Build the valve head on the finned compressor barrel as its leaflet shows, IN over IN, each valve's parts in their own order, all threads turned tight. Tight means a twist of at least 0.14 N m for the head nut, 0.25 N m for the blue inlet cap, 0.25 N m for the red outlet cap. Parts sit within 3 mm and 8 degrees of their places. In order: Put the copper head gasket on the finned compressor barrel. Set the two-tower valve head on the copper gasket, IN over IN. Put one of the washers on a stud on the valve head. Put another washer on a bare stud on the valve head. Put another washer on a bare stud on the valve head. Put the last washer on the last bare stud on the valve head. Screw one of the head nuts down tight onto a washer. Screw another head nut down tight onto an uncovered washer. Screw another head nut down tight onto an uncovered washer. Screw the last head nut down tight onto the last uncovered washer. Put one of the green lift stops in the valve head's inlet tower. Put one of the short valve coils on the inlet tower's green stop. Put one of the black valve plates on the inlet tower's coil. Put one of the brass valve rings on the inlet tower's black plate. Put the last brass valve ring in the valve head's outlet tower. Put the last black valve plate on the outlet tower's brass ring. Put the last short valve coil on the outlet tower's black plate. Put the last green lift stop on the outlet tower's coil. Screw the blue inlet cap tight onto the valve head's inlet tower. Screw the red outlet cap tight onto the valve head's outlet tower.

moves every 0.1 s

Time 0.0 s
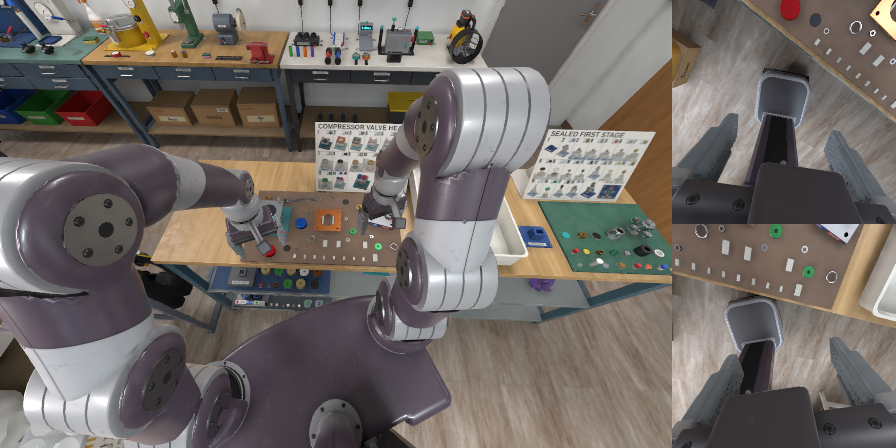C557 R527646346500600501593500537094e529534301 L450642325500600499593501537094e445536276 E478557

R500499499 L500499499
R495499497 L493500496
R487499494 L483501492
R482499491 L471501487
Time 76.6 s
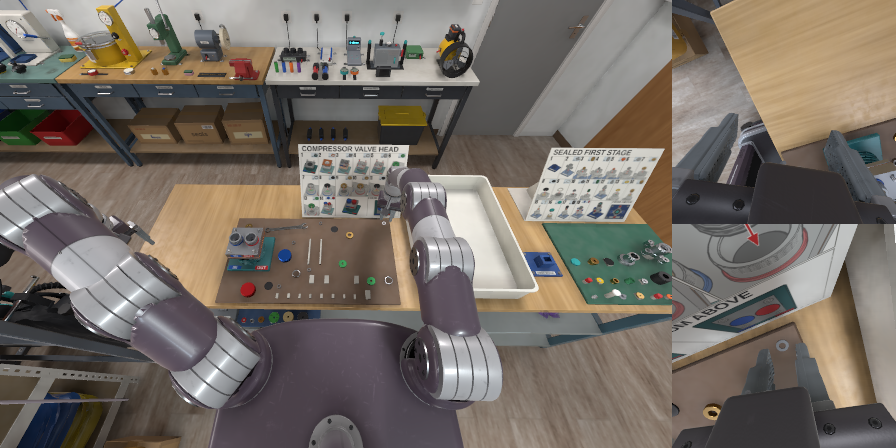C555 R549702401500600500597500476026e548607342 L350662336500600500553500585094e397566302 E500555

hold
R499508498500499500500 L501499499
R498517498
R499517498
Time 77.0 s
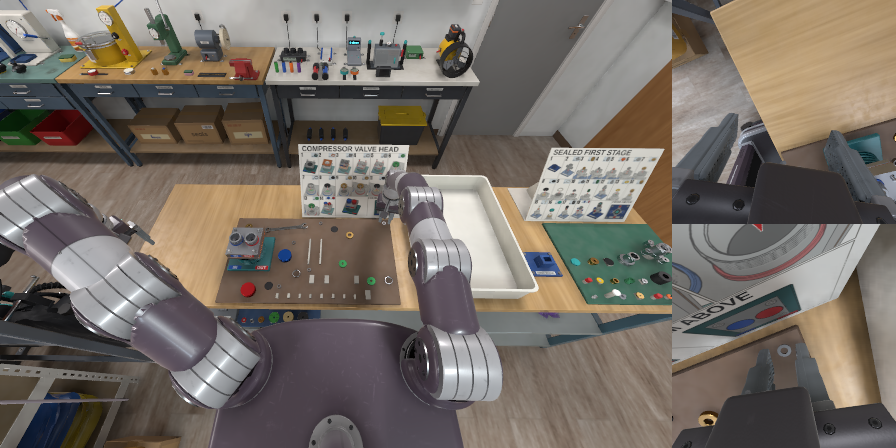C555 R548706401500600500597500477026e548611342 L350663336500600500553500585094e397566302 E500555

R500512498500500500500
R501508498
R501504499
R501502499
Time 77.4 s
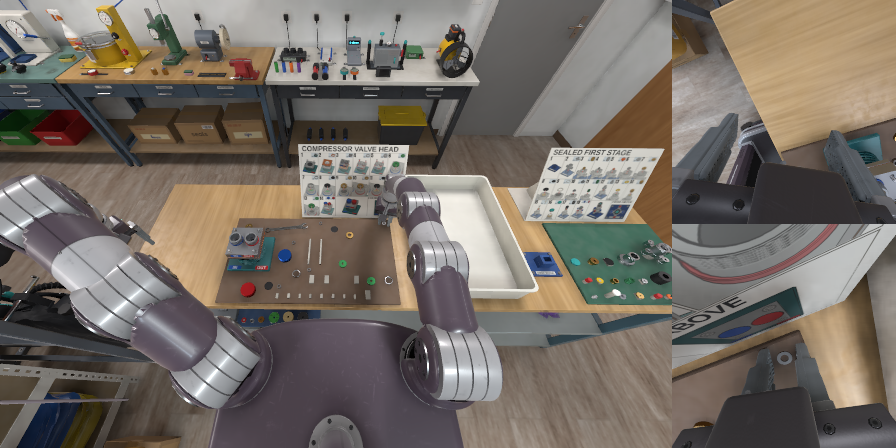C555 R548710401500600500597500477026e547615342 L350663336500600500553500585094e397566302 E500555

hold
hold
hold
R501500499500500500490
hold
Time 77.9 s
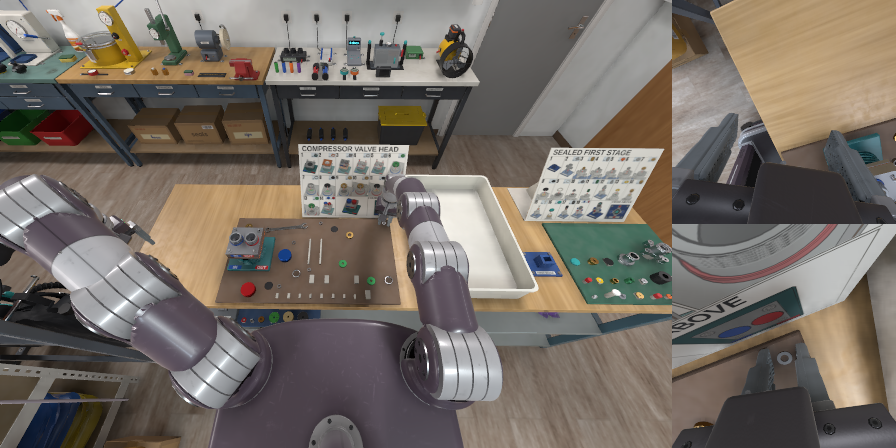C555 R548710401500600500597500477017e547616342 L350663336500600500553500585094e397566303 E500555

hold
hold
hold
hold
R501500499500500500496
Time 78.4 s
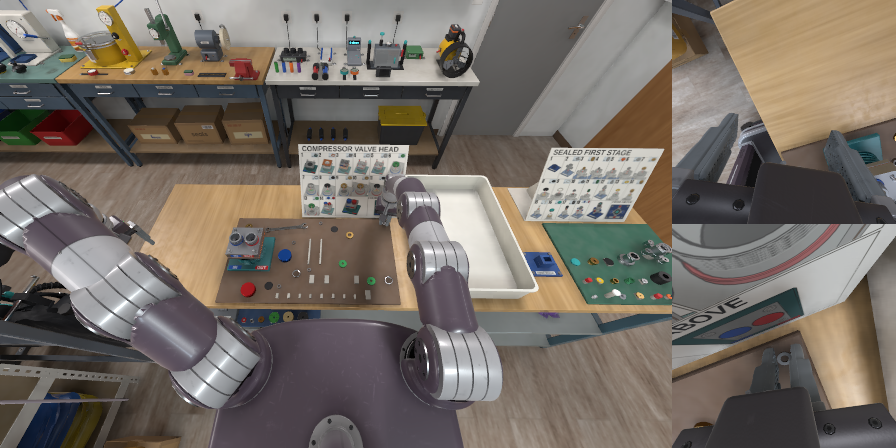C555 R548710401500600500597500477015e547615342 L350663336500600500553500585094e397566302 E500555

hold
hold
hold
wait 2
R495493496
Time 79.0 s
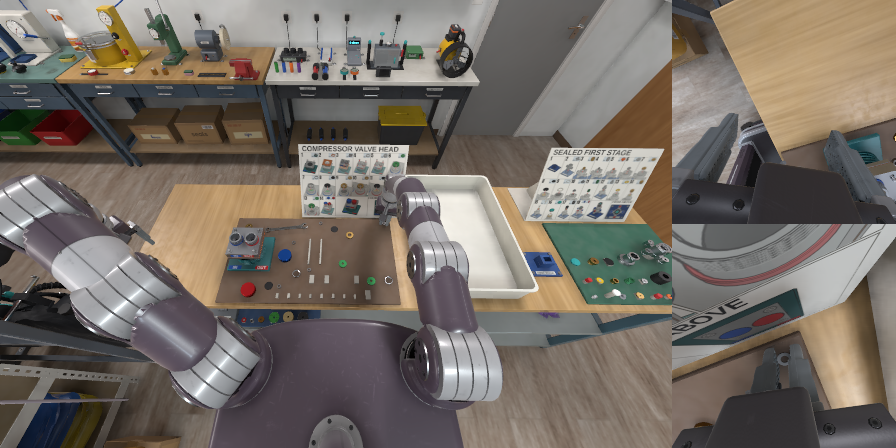C555 R548710401500600500597500477014e547616342 L350663336500600500553500585094e397566302 E500555

R488484493500499500500
R477478490500496500500
R467476486500493500500
R463476484499490500500
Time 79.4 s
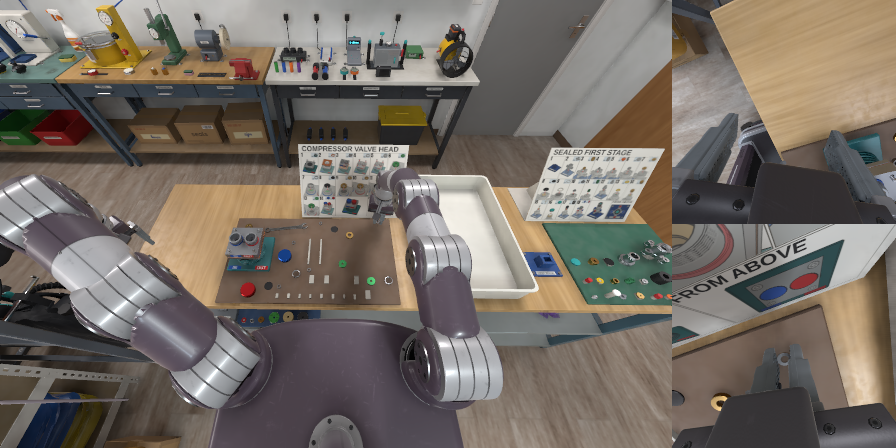C555 R540704398500600500598500481014e541603341 L349663336500600500553500585094e397566302 E500555

R460477483499489501500
R459479483499488501500
R460479483499487500500
R459478483500486500500
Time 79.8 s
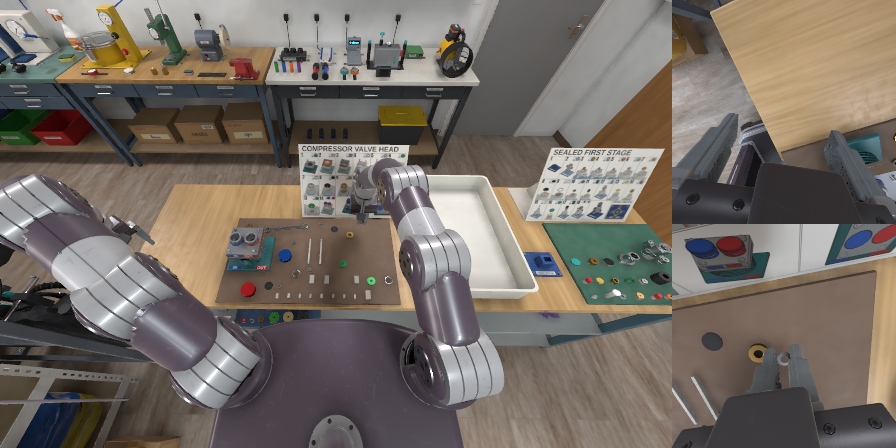C555 R522694391500600500600500499014e531591337 L350663336500600500553500585094e397566302 E500555

R459478483500486501500
R458478483499486501500
R459479483499486500500
R459478484499487500500
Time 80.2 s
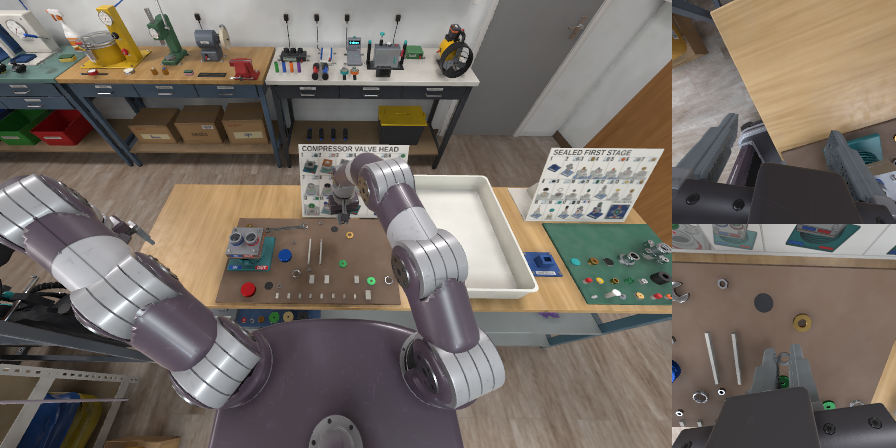C555 R501684383501600500597499522014e520583332 L350663336500600500553500585094e397566302 E500555

R460478483499488501500
R460479483499489501500
R462480484500491501500
R469483487500495501500
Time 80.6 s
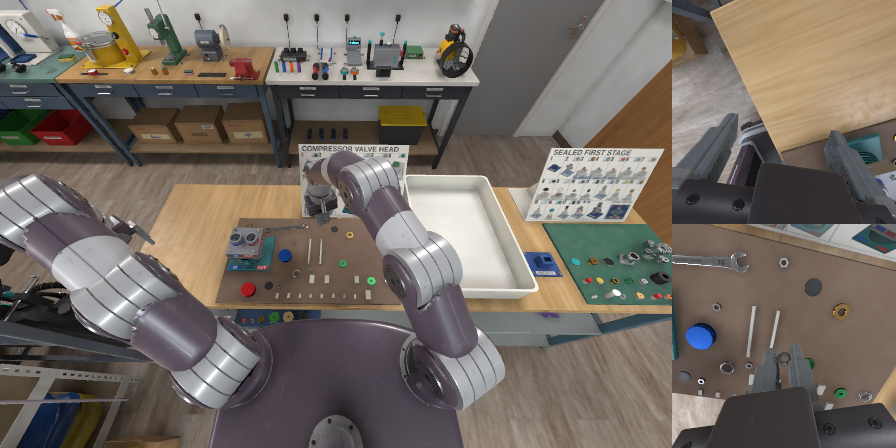C555 R483675377500600500593500538014e512578326 L350663336500600500553500585094e398566302 E500555

R477487490500498500500
R488493494
hold
R501499500
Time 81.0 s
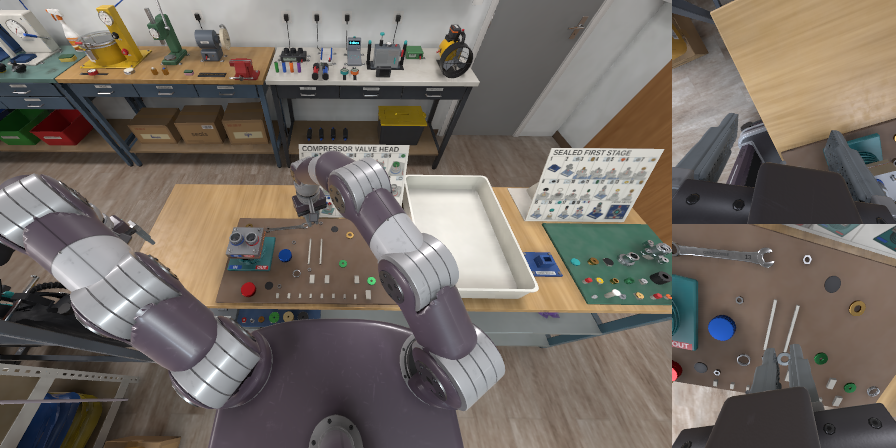C555 R477672374501600500592499540014e508577324 L350663336500600500553500585094e398566302 E500555

hold
hold
B500507500
B500519500
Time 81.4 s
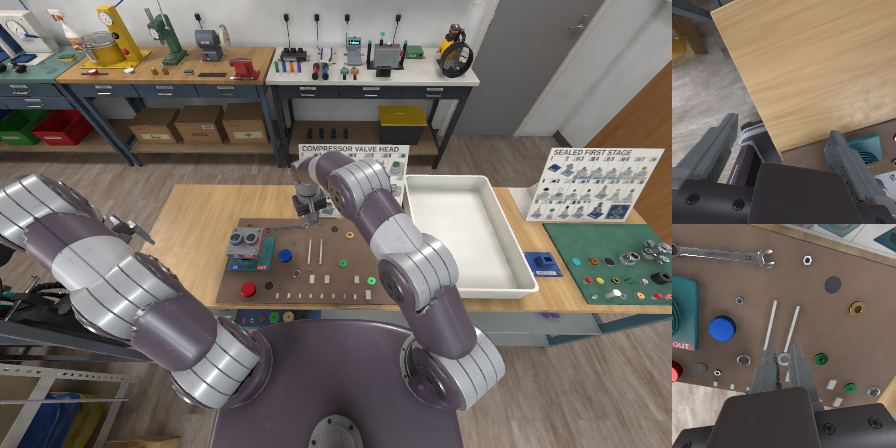C555 R476671374500600500592500539014e507577324 L349662336500600500553500585094e396566302 E500555

B500532500
B500542500
B500548500
B500550500
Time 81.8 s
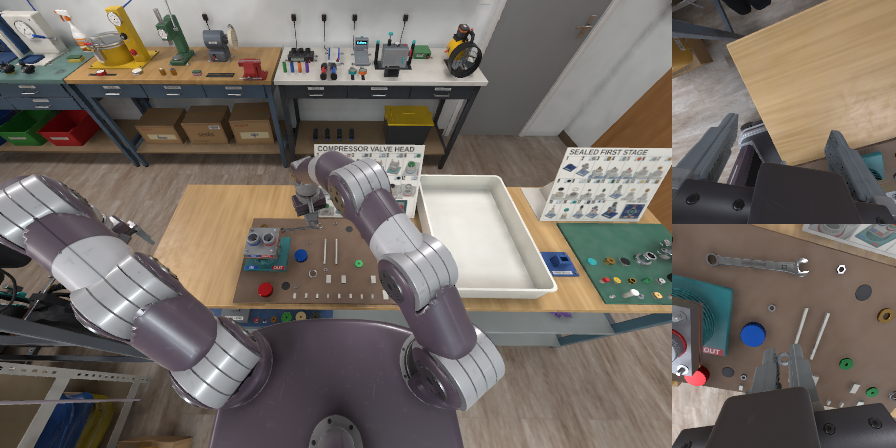C555 R477672374500600500592500539014e508577324 L350663336500600500553500585094e397566302 E500555

B501550499
B501545499
B500536500
B500525500
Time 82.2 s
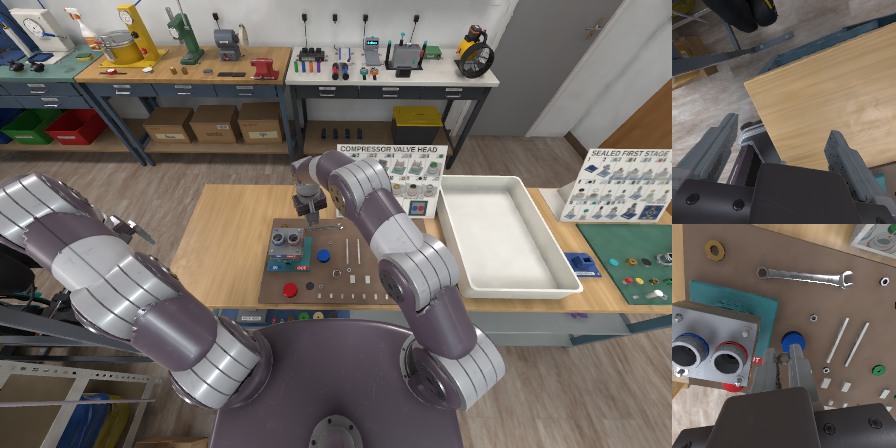C555 R478672374501600500592499539014e510577324 L351663336500600500553500585094e399566302 E500555

B500512500
hold
B500501500
B500502500
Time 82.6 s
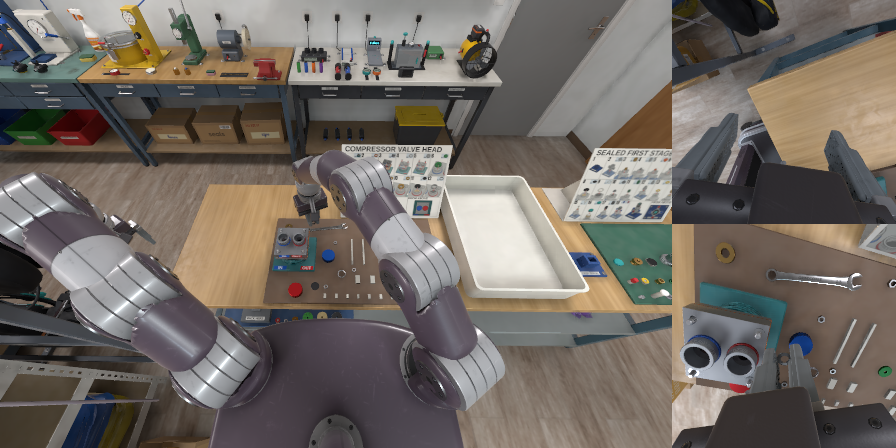C555 R477671374500600500592500539014e508577324 L350662336500600500553500585094e398565302 E500555

B500503500
B500504500
B500505500
B500506500
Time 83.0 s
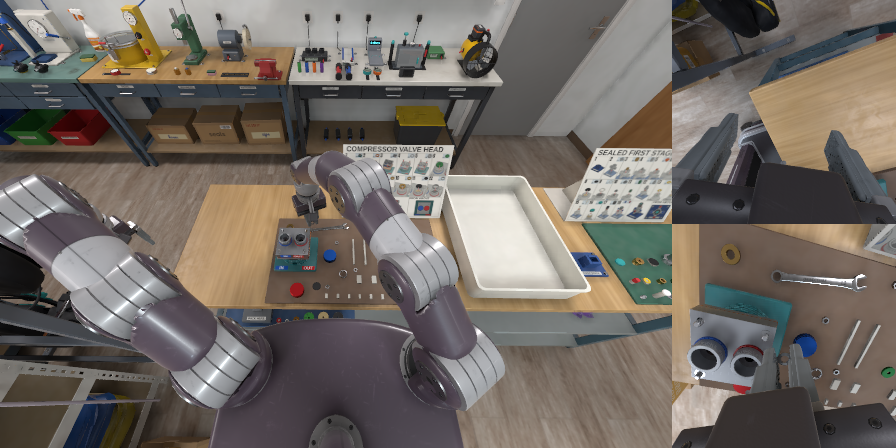C555 R477672374501600500592499540014e509577324 L350663336500600500553500585094e398566302 E500555

B500507500
B500508500
B500508500
B500509500
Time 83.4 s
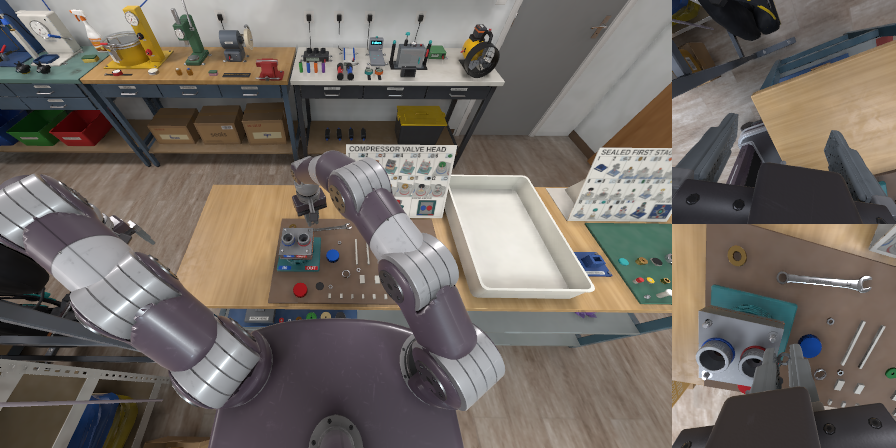C555 R477672374500600500592500539014e508577324 L350663336500600500553500585094e397566302 E500555

B500510500
B500510500
B500510500
B500510500
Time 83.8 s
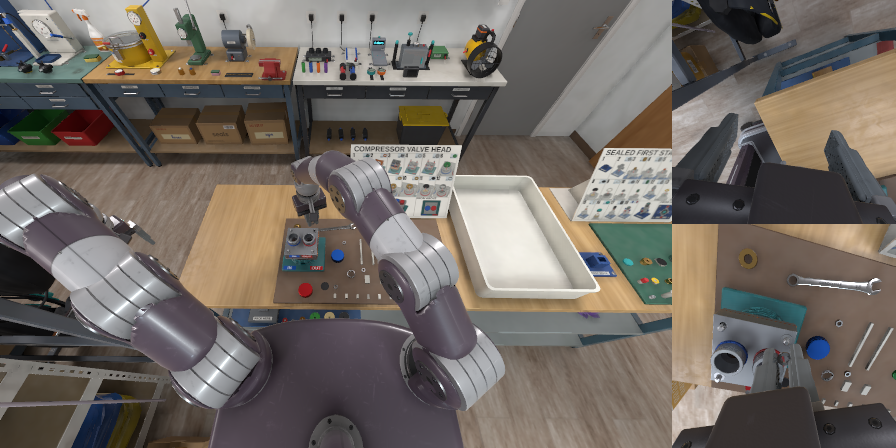C555 R477672374500600500592500539014e508577324 L350663336500600500553500585094e398566302 E500555

B500510500
B500511500
B500511500
B500510500
